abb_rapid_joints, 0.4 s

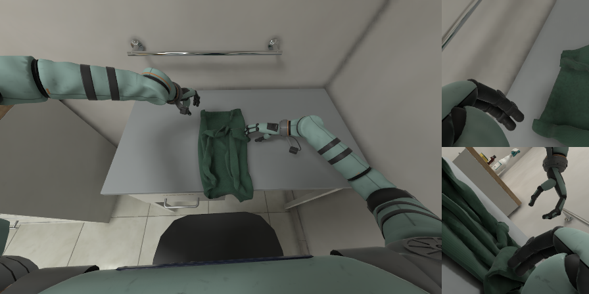R joints 25 47 -24 98 118 -57 -47, 476 -155 226, 15 45 -88, 28 84 47, 40, tips 13 13 105, 18 66 105, 4 66 106. L joints 97 54 -98 103 65 -44 74, 562 80 314, 8 -5 -100, -86 50 -9, 36, tips 13 -15 104, 18 -64 105, 4 -64 105. Torso joints 233. Base. Head -3 52. Camera 138 -4 732, 50 -3 -86, -5 -100 1
T_ROB_R: MoveAbsJ [25.4,47.0,-24.5,97.6,118.1,-57.4,-46.6], vmax, fine, tool0;
T_ROB_R: g_MoveTo 39.9;
T_ROB_R: Set_thumb [12.7,13.1,104.5];
T_ROB_R: Set_index [17.6,65.5,105.3];
T_ROB_R: Set_middle [3.8,65.6,105.6];
T_ROB_L: MoveAbsJ [97.1,54.4,-97.8,103.0,65.3,-43.6,74.1], vmax, fine, tool0;
T_ROB_L: g_MoveTo 35.9;
T_ROB_L: Set_thumb [12.9,-15.1,104.3];
T_ROB_L: Set_index [17.9,-63.6,105.0];
T_ROB_L: Set_middle [3.7,-63.6,105.0];
Set_torso [232.8];
Set_base [0.0,0.0,0.0];
Set_head [-3.0,51.6];

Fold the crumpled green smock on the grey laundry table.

T_ROB_R: MoveAbsJ [25.6,45.6,-25.1,96.2,117.3,-57.2,-47.6], vmax, fine, tool0;
T_ROB_R: g_MoveTo 40.2;
T_ROB_R: Set_thumb [12.9,12.8,104.5];
T_ROB_R: Set_index [17.6,65.7,105.4];
T_ROB_L: g_MoveTo 35.8;
T_ROB_L: Set_thumb [12.8,-15.2,104.3];
T_ROB_L: Set_index [18.0,-63.6,105.0];
T_ROB_L: Set_middle [3.7,-63.2,105.0];
